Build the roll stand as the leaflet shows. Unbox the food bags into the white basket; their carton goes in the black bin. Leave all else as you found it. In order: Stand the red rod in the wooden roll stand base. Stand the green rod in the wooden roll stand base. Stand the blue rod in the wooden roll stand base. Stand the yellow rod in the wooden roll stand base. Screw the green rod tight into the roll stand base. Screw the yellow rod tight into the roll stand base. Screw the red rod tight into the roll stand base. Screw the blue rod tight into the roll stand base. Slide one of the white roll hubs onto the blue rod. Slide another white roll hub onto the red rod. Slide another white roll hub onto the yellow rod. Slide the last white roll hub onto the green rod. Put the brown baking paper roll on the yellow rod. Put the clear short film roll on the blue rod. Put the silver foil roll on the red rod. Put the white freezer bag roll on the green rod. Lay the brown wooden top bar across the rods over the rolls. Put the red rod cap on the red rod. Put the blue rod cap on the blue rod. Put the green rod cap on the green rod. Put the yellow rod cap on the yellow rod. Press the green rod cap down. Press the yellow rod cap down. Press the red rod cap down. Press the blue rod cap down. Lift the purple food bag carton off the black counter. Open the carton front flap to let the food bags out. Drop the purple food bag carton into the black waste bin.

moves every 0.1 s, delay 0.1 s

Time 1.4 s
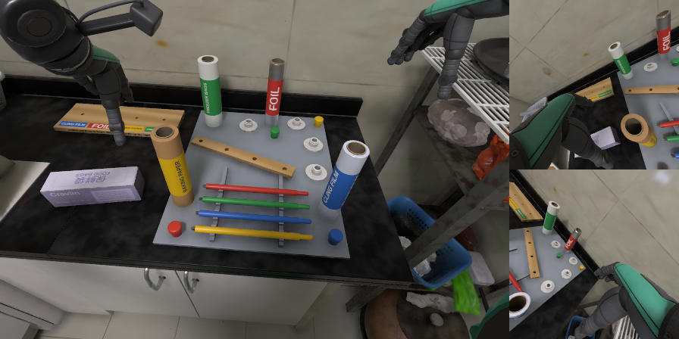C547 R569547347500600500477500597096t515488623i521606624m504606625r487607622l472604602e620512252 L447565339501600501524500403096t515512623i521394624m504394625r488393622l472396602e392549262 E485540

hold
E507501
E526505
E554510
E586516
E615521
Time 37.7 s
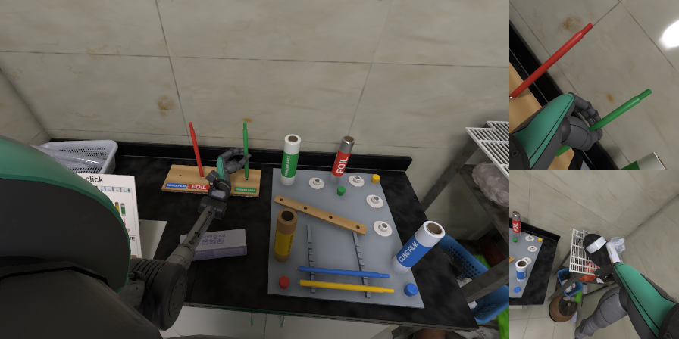C545 R641551272500600500554500584096t515488623i521606624m504606625r487607622l472604602e608514169 L492641404579497561561501421009t516465624i523441625m507442625r490458556l478459551e457604285 E531545

hold
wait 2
L500500499
L500501499
L500503499
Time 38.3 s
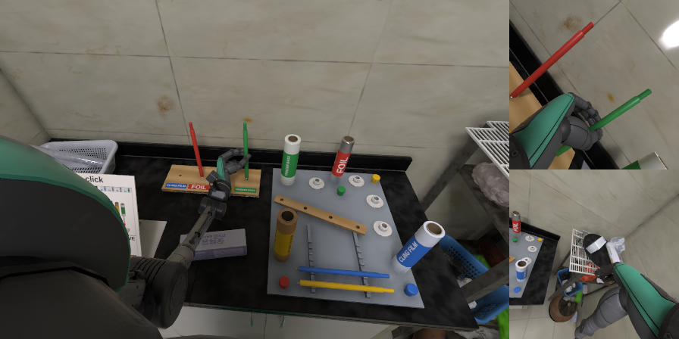C545 R641551272500600500554500584096t515488623i521606624m504606625r487607622l472604602e608514169 L492641404579497561561501421009t516465624i523441625m507442625r490458556l478459551e457604285 E531545

L500504500
L500504500
L500504500
hold
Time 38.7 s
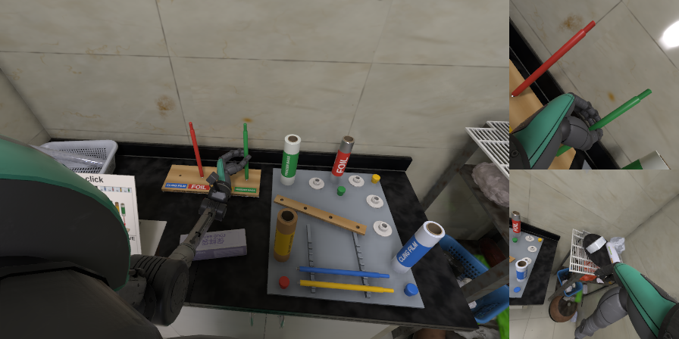C545 R641551272500600500554500584096t515488623i521606624m504606625r487607622l472604602e608514170 L493642405579497561561502421009t516465624i523441625m507442625r490458556l478459551e458603287 E531545

hold
L500502499
L500500499
L500499499
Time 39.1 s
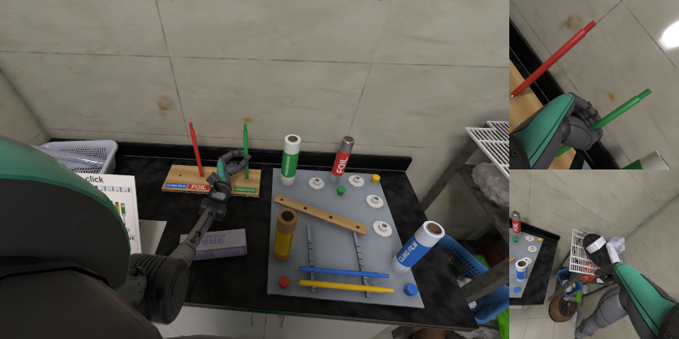C545 R641551272500600500554500584096t515488623i521606624m504606625r487607622l472604602e608514169 L493642404579497561561502421009t516465624i523441625m507442625r490458556l478459551e458603286 E531545

L500499500
hold
L500499500
hold
L500499500
hold
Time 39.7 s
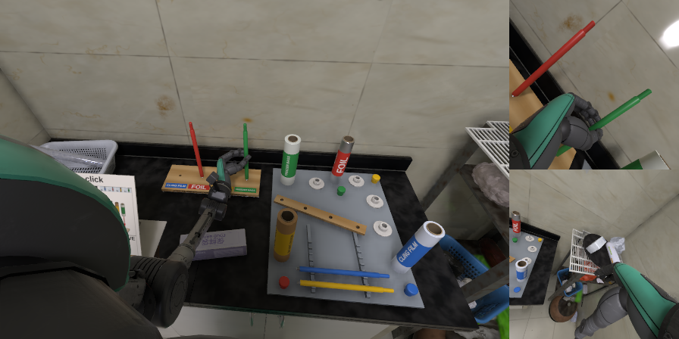C545 R641551272500600500554500584096t515488623i521606624m504606625r487607622l472604602e608514169 L493642404579498561561501421009t516465624i523441625m507442625r490458556l478459551e458604285 E531545

hold
L500498500
hold
hold
Lt501478491m498511495r500499500l500499500
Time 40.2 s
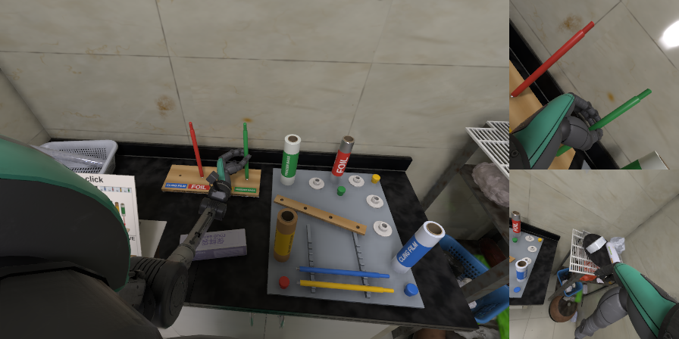C545 R641551272500600500554500584096t515488623i521606624m504606625r487607622l472604602e608514169 L493642404579497561561501421009t516465624i523441625m507442625r490458556l478459551e457604285 E531545

hold
hold
L500500501
Lm501510496
